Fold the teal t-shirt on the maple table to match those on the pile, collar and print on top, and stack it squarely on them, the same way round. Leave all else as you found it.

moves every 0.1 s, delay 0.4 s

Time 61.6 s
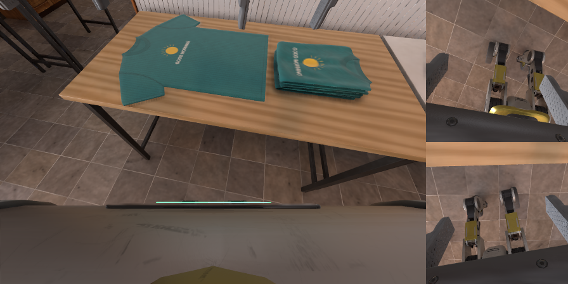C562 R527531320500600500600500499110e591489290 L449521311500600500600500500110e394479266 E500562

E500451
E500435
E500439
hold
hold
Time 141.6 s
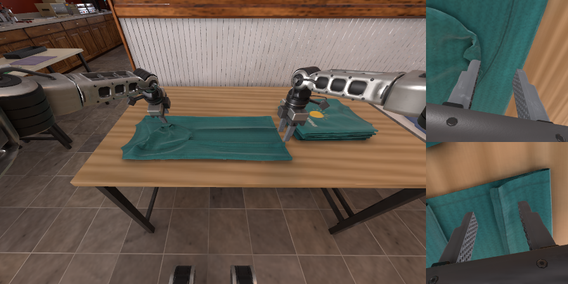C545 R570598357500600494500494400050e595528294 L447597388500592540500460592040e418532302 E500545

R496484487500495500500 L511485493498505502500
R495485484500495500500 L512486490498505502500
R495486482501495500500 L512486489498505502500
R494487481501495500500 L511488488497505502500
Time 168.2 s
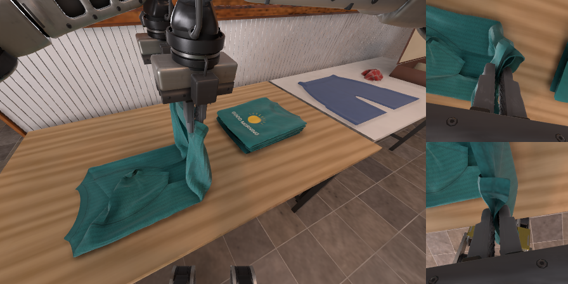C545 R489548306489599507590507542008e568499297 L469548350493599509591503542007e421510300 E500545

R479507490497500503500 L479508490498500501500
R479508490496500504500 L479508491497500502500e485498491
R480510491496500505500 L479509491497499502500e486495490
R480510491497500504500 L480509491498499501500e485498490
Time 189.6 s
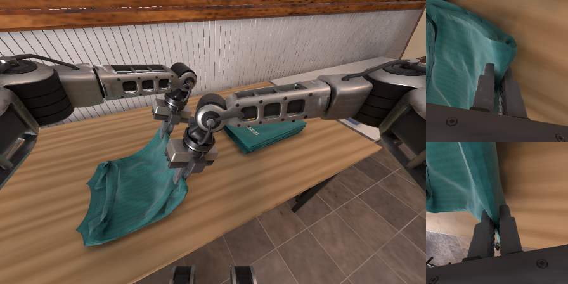C545 R476588301459590486582543538008e570529304 L456589345459590486581543539008e427528304 E500545

R501480501504500496500e493481498 L501480501504501496500
R501480501504500496500e494482497 L501481501503500496500
R500480501504501496500e493482497 L500480501504500496500
R500480501504501496500 L500480501504500496500
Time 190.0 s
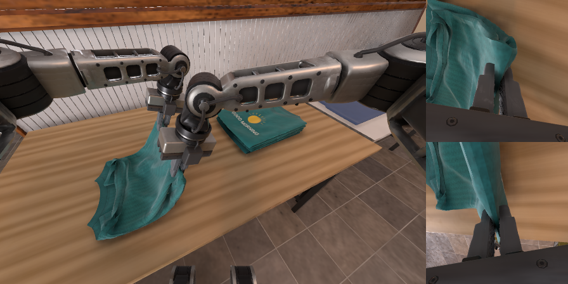C545 R476580301464593491584536540008e568521304 L456580345464593492584536540008e422523302 E500545

R501480501504500496500 L501479501504501496500
R501480501504500495500 L501480501504501496500
R500480502504501495500 L501480502504500496500
R500480502504501496500 L500480502504500496500
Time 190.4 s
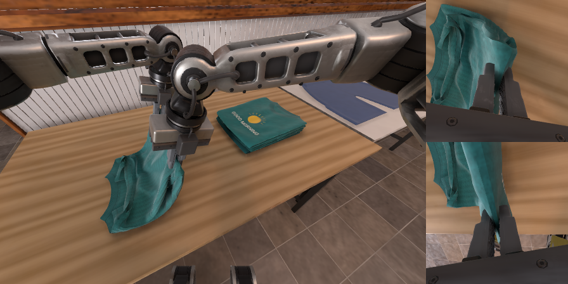C545 R477572302469595496586530541008e565513303 L456572345469595496586529541008e418519300 E500545

R501480501504500497500 L500481502504501496500
R501480502504500497500 L501480502504501496500
R501480503504501496500 L501480503504500496500
R501480504504501496500 L501480504504500497500
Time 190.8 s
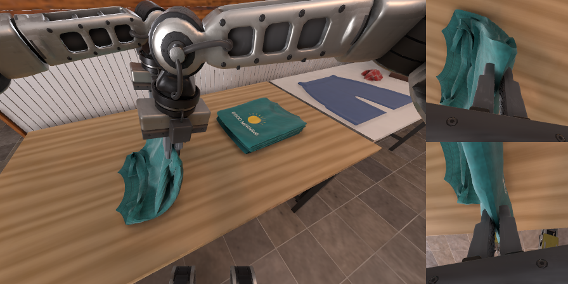C545 R477562302476597503589520542008e562506301 L456562346476597503588520543008e415515299 E500545

R501480505505501497500 L500480505505501497500
R501480505505500497500 L501480506505501497500
R501480506504500496500 L501480506504501497500
R501480507504501496500 L501481507504500497500
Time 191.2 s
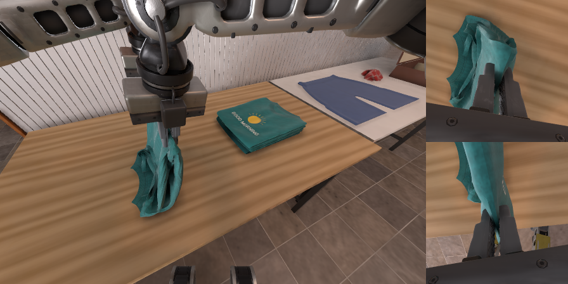C545 R477554303481598509590513542008e560500299 L457554347482598509590513543008e413512296 E500545

R501480507505501497500 L501481508505500496500
R501481507505500497500 L501480508505501496500
R501481508505500497500e495487491 L501480508505501497500
R501481509504501497500 L502481509505500497500
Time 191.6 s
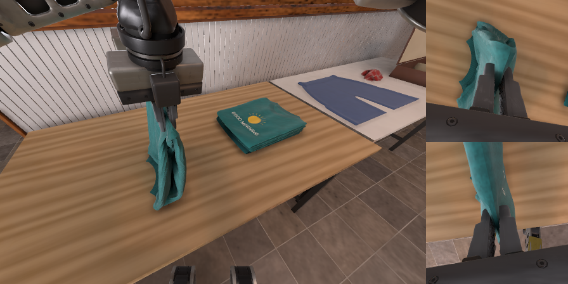C545 R478545306487598515590506542008e558495296 L457545350486598515590506542008e412509295 E500545

R502482509504501496500 L502482508504501497500
R502483509505501496500 L502483509504501497500
R502483509505501497500 L502483509505500497500
R503483509504500497500 L503483509505500497500
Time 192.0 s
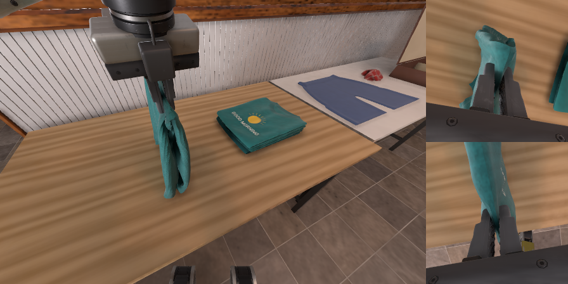C545 R478538309490597522591500542008e555489293 L457538353491597522591499542008e412506294 E500545

R503483509504500497500 L503484509505501497500
R504484510505500497500 L503485510504501497500
R504485511505501498500 L504485511504500497500
R505485512505501498500 L506485512505500497500
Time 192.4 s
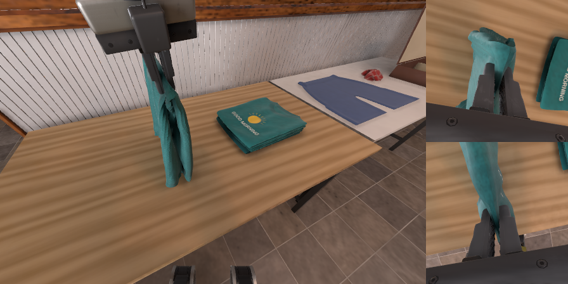C545 R479530313496596528591492540008e553485290 L458530356495596528591493541008e413503294 E500545

R506485512504500497500 L506485513505501497500
R506486512504500497500 L505486513505501497500
R506486513505501497500 L506486514505500497500
R507486514505501497500 L507486514504500498500
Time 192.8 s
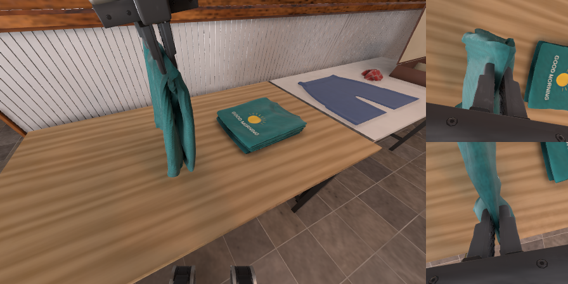C545 R481522318500594535591486539008e551483288 L460522361500594534591485539008e416501294 E500545

R507486515504501497500 L507487515504501498500
R507487515504500497500 L507487516505501497500
R507488515505500497500 L507487516505500497500
R508488514505501498500 L507488514505500498500
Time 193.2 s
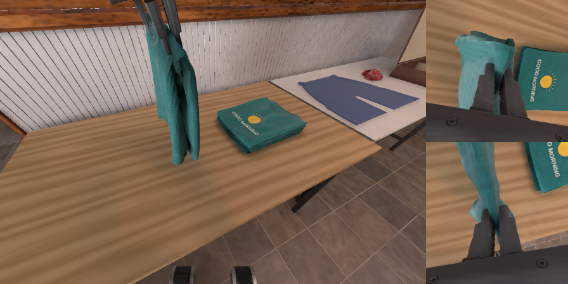C545 R483516323504591540590479537008e550481286 L463516367505591540590479538008e420499295 E500545

R508490513504501498500 L507490513504500498500
R506492511 L505493511503500498500
R503495507502500499500 L504495508
R501497503 L502497504502500499500
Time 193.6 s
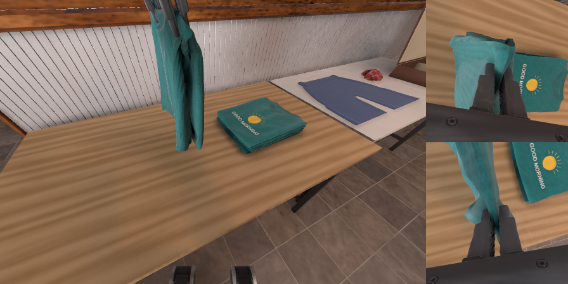C545 R487511330508588546590473535008e549480285 L466510374508588546590473535008e426497296 E500545

L501499501
R500499500
hold
hold
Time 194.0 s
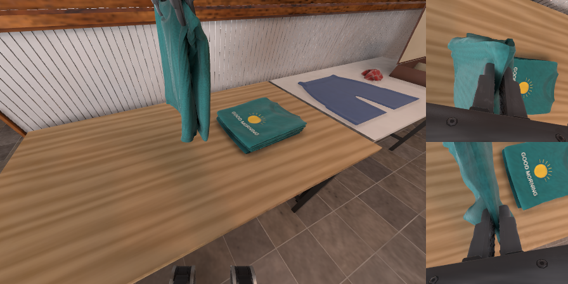C545 R489508334510587549589470534008e549479285 L468508378510587549589470534008e432496296 E500545

hold
hold
hold
hold
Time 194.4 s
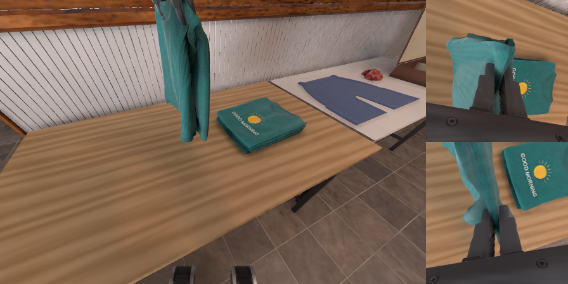C545 R489508334510587549589470534008e549479285 L468508378511586550589470534008e431496296 E500545

hold
hold
hold
hold
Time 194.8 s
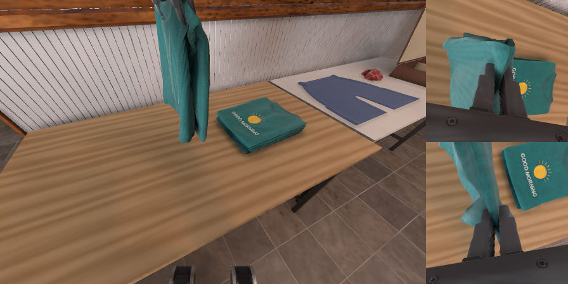C545 R489508334510587549589470534008e549479285 L468508378511586550589470534008e431496296 E500545

hold
hold
hold
hold
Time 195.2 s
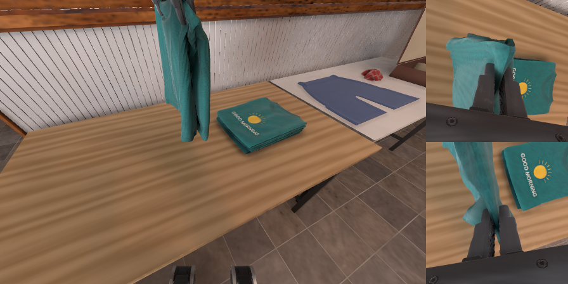C545 R489508334510587549589470534008e549479285 L468508378511586549589470534008e431496296 E500545

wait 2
B497500494
B493500481
B487500466
R502499499 L503499500500501500500 B482501452
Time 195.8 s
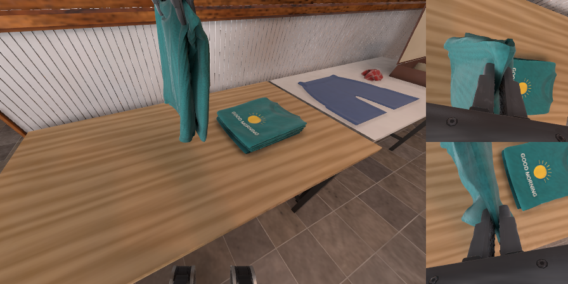C545 R489508334510587549589470534008e549479285 L468508378511586549589470534008e431496296 E500545

B477501441
R501499499 B475502434
B473502430
L500499500 B473502429
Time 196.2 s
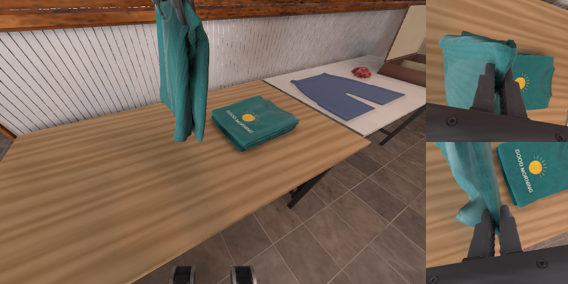C545 R489508334510587549589470534008e549479285 L468508378511586549589469534008e431496296 E500545

B475501433
B478501441
B482501451
B487501464
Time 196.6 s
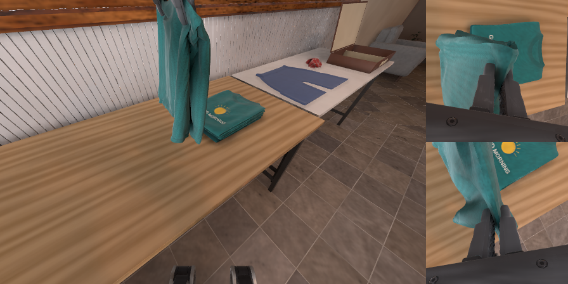C545 R489508334510587549589470534008e549479285 L469508378511587549589470534008e432496296 E500545

R499500500 L498501500 B492500479
B498500491
R498500500 L497500501500500500500 B503500490
B507500479
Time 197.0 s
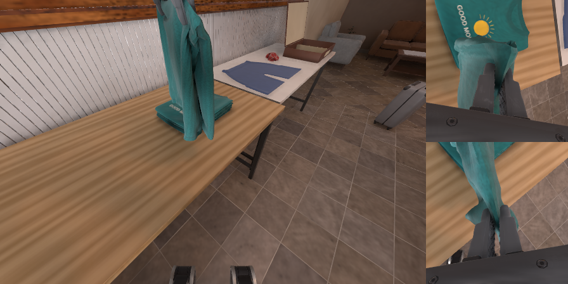C545 R489508334510587549589470534008e549479285 L469507378511586549589470534008e432496297 E500545

R501500501 L502500501 B510500465
B512499453
R502500500 B515499443
L501500501 B517499435
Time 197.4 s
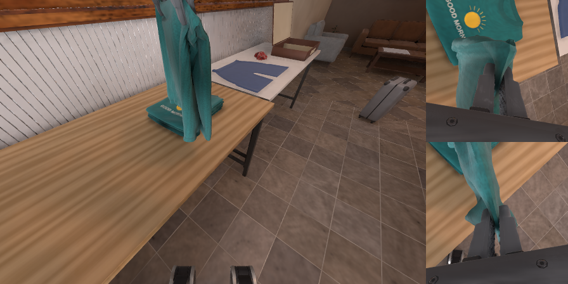C545 R489508334510587549589470534008e549479285 L468507378511586549589470534008e432496297 E500545

B519499429
B520498425
R501499500 L501500500 B520498424
B519499425
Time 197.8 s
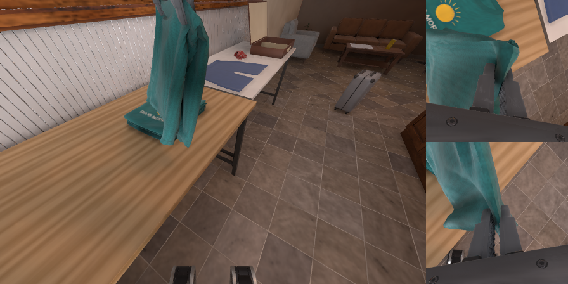C545 R489508334510587549589470534008e549479285 L468507378511586549589470534008e432496297 E500545

B519499428
B518499434
B515499442
B512499451
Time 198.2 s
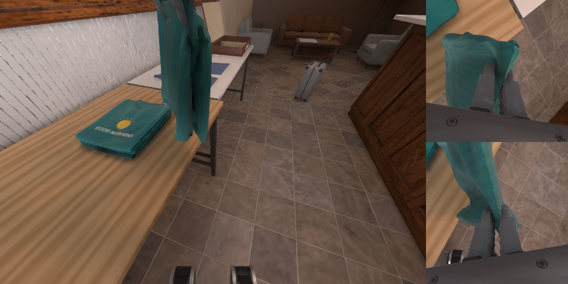C545 R489508334510587549589470534008e549479285 L469508378511587549589470534008e432496296 E500545

R499499498 L499499498 B510500462
B507500475
L498500500 B504500488
R498499499 L497499499 B506500497
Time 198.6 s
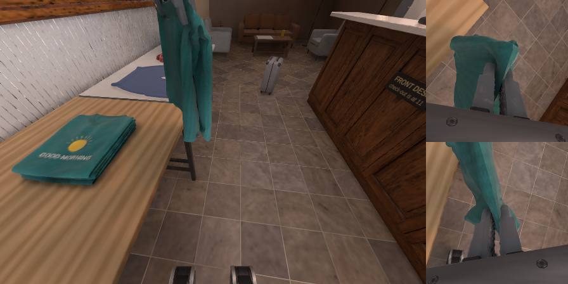C545 R489508334510587549589470534008e549479284 L469508378511587549589470534008e432496296 E500545

L498499499 B517500501
B533500501
B547500500
R501502503 B555500500
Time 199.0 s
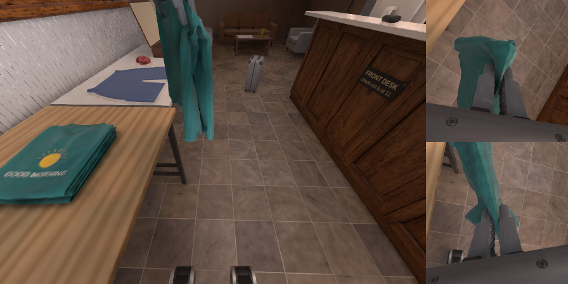C545 R489508334510587549589470534008e549479285 L468508378511587549589470534008e432496296 E500545

B557500500
B554500500
B547500500
B535500500
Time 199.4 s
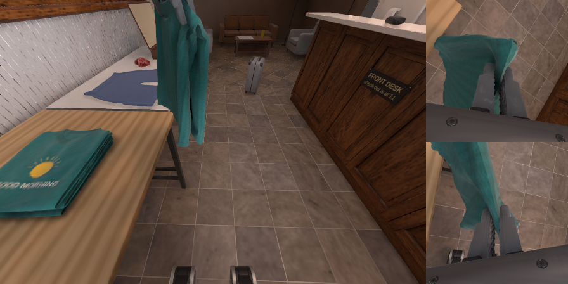C545 R489507334510586549589470534008e549479285 L468507378511586549589470534008e431496297 E500545

B520500500
hold
hold
hold
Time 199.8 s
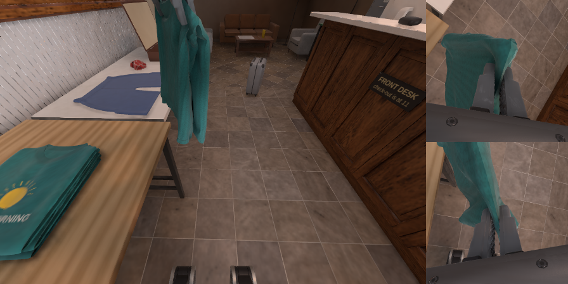C545 R489508334510587549589470534008e549479287 L468508378511587549589470534008e431496298 E500545

hold
hold
hold
hold
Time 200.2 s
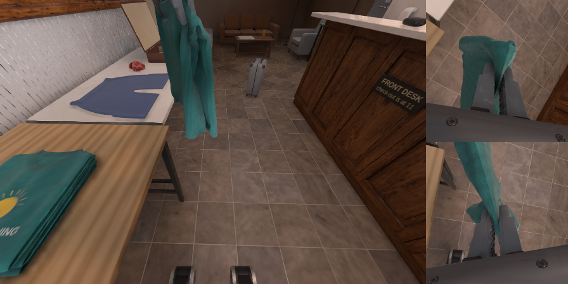C545 R489508334510587549589470534008e549479285 L468508378511587549589470534008e432496297 E500545

hold
R500500500 L500500500
hold
hold
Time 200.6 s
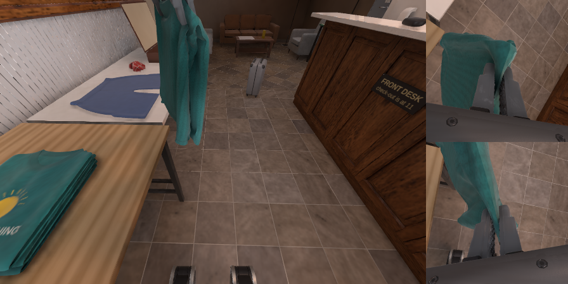C545 R489508334510587549589470534008e549479285 L468508378511586549589470534008e431496296 E500545

hold
hold
hold
hold
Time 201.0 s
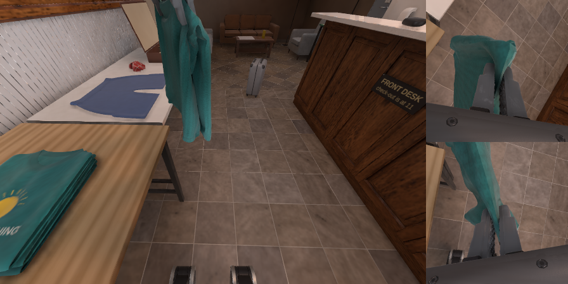C545 R489508334510587549589470534008e549479285 L468508378511586549589470534008e431496296 E500545

hold
hold
hold
hold
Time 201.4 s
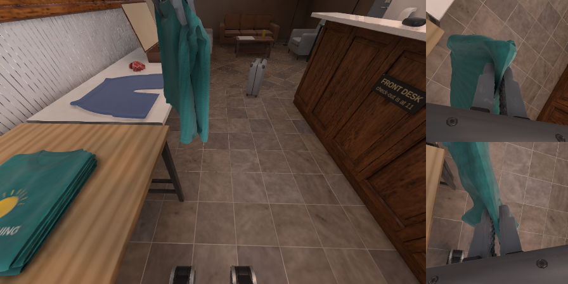C545 R489508334510587549589470534008e549479285 L468508378511586549589470534008e431496296 E500545

hold
hold
hold
hold
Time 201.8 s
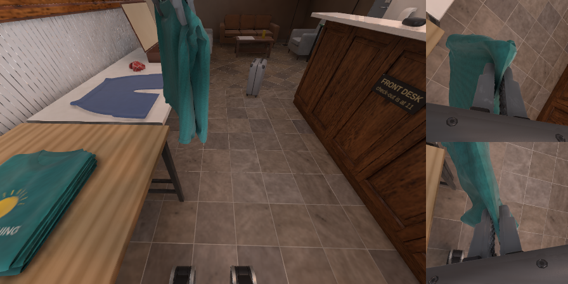C545 R489508334510587549589470534008e549479285 L468508378511586549589470534008e431496296 E500545

hold
hold
hold
hold
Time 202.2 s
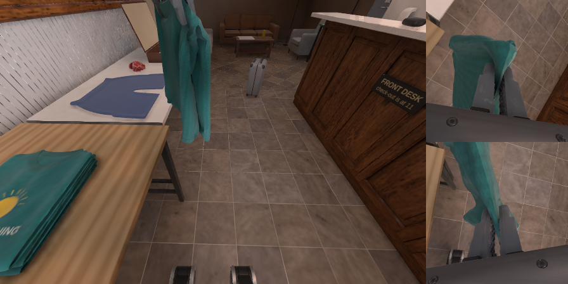C545 R489508334510587549589470534008e549479285 L468508378511586549589470534008e431496296 E500545

B501500500
B511500500
B523500500
B529500500
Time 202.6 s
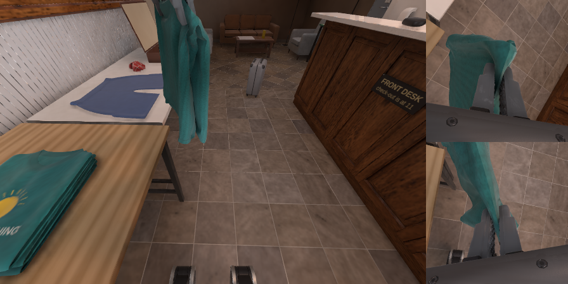C545 R489508334510587549589470534008e549479285 L468508378511586549589470534008e431496296 E500545

B522500500
B510500501
B501500507
B500500515
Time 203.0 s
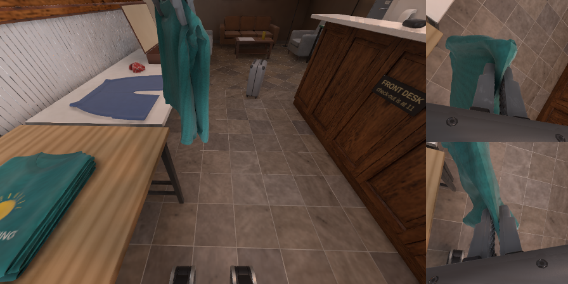C545 R489507334510586549589470534008e549479285 L468507378511586549589470534008e431496297 E500545

B502500525
L498501502 B504500533
R499500500 B505500541
B506500549
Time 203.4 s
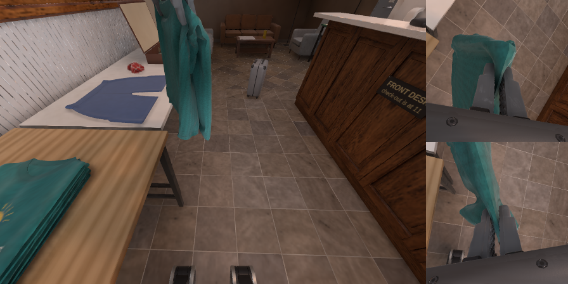C545 R489508334510587549589470534008e549479285 L468508378511587549589470534008e431496297 E500545

L499500500 B507501557
R499500500 B508501563
B509500568
B509500572
